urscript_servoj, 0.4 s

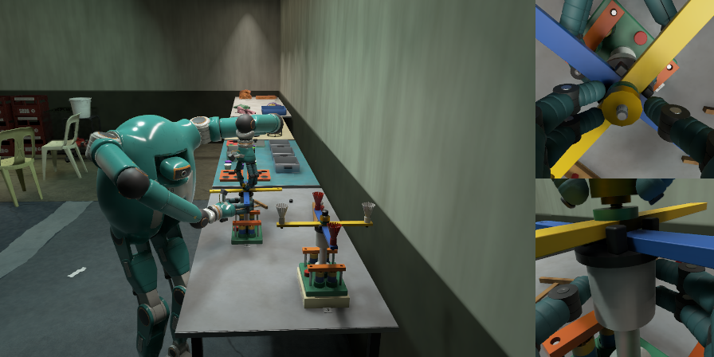R joints 91 40 -109 105 82 37 83, 392 136 945, 8 100 0, 100 -8 -1, 42, tips 0 -32 145, 12 28 147, -12 28 146. L joints 93 62 -59 120 -80 97 -111, 389 142 1020, 0 -1 -100, -98 18 -1, 29, tips 0 23 146, 12 -23 147, -12 -23 146. Torso joints 464. Base. Camera 1394 -1024 1506, -58 76 -29, 79 61 1
servoj([1.5857, 0.6952, -1.9090, 1.8334, 1.4237, 0.6427, 1.4450]) # right
rq_move(170) # right
set_thumb([0.000, -0.032, 0.145]) # right
set_index([0.012, 0.028, 0.147]) # right
set_middle([-0.012, 0.028, 0.146]) # right
servoj([1.6293, 1.0833, -1.0347, 2.0916, -1.3983, 1.6968, -1.9339]) # left
rq_move(196) # left
set_thumb([0.000, 0.023, 0.146]) # left
set_index([0.012, -0.023, 0.147]) # left
set_middle([-0.012, -0.023, 0.146]) # left
set_torso([0.464])
set_base([0.000, 0.000, 0.0000])

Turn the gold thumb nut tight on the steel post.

servoj([1.5865, 0.6954, -1.9095, 1.8339, 1.4231, 0.6421, 1.4462]) # right
rq_move(200) # right
set_thumb([0.000, -0.017, 0.141]) # right
set_index([0.012, 0.017, 0.144]) # right
set_middle([-0.012, 0.017, 0.144]) # right
servoj([1.6597, 1.0933, -1.0743, 2.0902, -1.3881, 1.6680, -1.0444]) # left
rq_move(193) # left
set_thumb([0.000, 0.024, 0.146]) # left
set_index([0.012, -0.024, 0.147]) # left
